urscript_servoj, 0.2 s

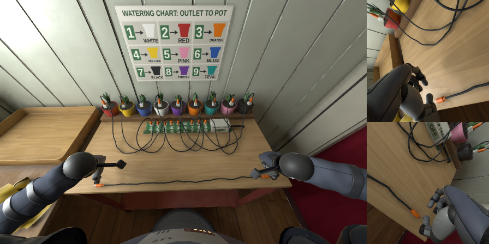R joints 57 87 -89 142 30 -76 57, 325 -369 53, -20 -38 -90, 97 3 -22, 10, tips 18 29 106, 18 64 108, 6 43 74, -10 40 66, -21 39 60. L joints -12 60 -10 142 23 -103 50, 310 359 47, -31 28 -91, -93 -28 23, 10, tips 18 -29 106, 18 -65 108, 7 -43 74, -10 -40 66, -21 -39 59. Torso joints 681. Base. Head 0 48. Camera 129 0 591, 67 0 -74, 0 -100 0
servoj([0.9879, 1.5250, -1.5552, 2.4830, 0.5305, -1.3332, 0.9962]) # right
rq_move(229) # right
set_thumb([0.018, 0.029, 0.106]) # right
set_index([0.018, 0.064, 0.108]) # right
set_middle([0.006, 0.043, 0.074]) # right
set_ring([-0.010, 0.040, 0.066]) # right
set_little([-0.021, 0.039, 0.060]) # right
servoj([-0.2118, 1.0409, -0.1767, 2.4827, 0.4001, -1.8047, 0.8642]) # left
rq_move(229) # left
set_thumb([0.018, -0.029, 0.106]) # left
set_index([0.018, -0.065, 0.108]) # left
set_middle([0.007, -0.043, 0.074]) # left
set_ring([-0.010, -0.040, 0.066]) # left
set_little([-0.021, -0.039, 0.059]) # left
set_torso([0.681])
set_base([0.000, 0.000, 0.0000])
set_head([-0.0016, 0.8374])

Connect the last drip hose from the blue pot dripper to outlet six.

servoj([0.9752, 1.5031, -1.5655, 2.4828, 0.4903, -1.3672, 1.0072]) # right
rq_move(228) # right
set_thumb([0.018, 0.029, 0.107]) # right
set_index([0.018, 0.065, 0.108]) # right
set_little([-0.021, 0.039, 0.059]) # right
servoj([-0.2289, 1.0430, -0.1969, 2.4830, 0.3633, -1.8043, 0.8698]) # left
set_ring([-0.010, -0.041, 0.066]) # left
set_base([0.000, 0.000, -0.0005])
